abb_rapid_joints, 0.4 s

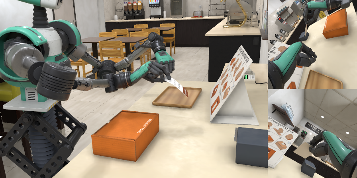R joints 84 48 -105 124 -34 -84 107, 552 -105 219, 91 -1 -42, 42 -2 91, 0, tips 15 40 123, 24 51 124, 6 51 125, -10 42 56, -22 41 51. L joints 44 23 -15 94 69 -91 -40, 533 121 153, 7 -16 -98, -34 93 -18, 0, tips 15 -42 124, 24 -50 125, 5 -50 125, -10 -41 60, -22 -41 54. Torso joints 287. Base. Camera 561 -1174 495, -12 95 -28, 99 11 -5
T_ROB_R: MoveAbsJ [83.7,48.3,-104.9,123.8,-33.8,-83.8,107.5], vmax, fine, tool0;
T_ROB_R: g_MoveTo 0.0;
T_ROB_R: Set_thumb [15.2,39.8,123.3];
T_ROB_R: Set_index [23.7,51.1,124.5];
T_ROB_R: Set_middle [6.2,50.7,124.7];
T_ROB_R: Set_ring [-10.1,42.0,56.2];
T_ROB_R: Set_little [-21.8,41.4,51.0];
T_ROB_L: MoveAbsJ [43.7,23.1,-14.5,94.3,68.6,-91.2,-39.7], vmax, fine, tool0;
T_ROB_L: g_MoveTo 0.0;
T_ROB_L: Set_thumb [14.9,-42.1,123.8];
T_ROB_L: Set_index [23.8,-50.5,125.3];
T_ROB_L: Set_middle [5.4,-49.9,124.7];
T_ROB_L: Set_ring [-9.9,-41.2,60.3];
T_ROB_L: Set_little [-21.5,-40.5,54.4];
Set_torso [286.7];
Set_base [0.0,0.0,0.0];

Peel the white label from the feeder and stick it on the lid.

T_ROB_R: MoveAbsJ [81.2,35.5,-106.2,134.1,-37.9,-97.8,98.4], vmax, fine, tool0;
T_ROB_R: Set_thumb [17.0,50.4,119.8];
T_ROB_R: Set_index [22.7,46.1,123.5];
T_ROB_R: Set_middle [5.2,43.7,120.7];
T_ROB_R: Set_ring [-10.2,42.2,56.1];
T_ROB_R: Set_little [-21.1,40.6,51.6];
T_ROB_L: MoveAbsJ [43.6,23.1,-14.5,94.3,68.6,-91.1,-39.8], vmax, fine, tool0;
T_ROB_L: Set_thumb [14.9,-44.6,123.1];
T_ROB_L: Set_index [23.3,-49.0,124.6];
T_ROB_L: Set_middle [5.4,-48.9,124.2];
T_ROB_L: Set_ring [-10.0,-41.3,60.3];
T_ROB_L: Set_little [-20.5,-40.4,54.1];
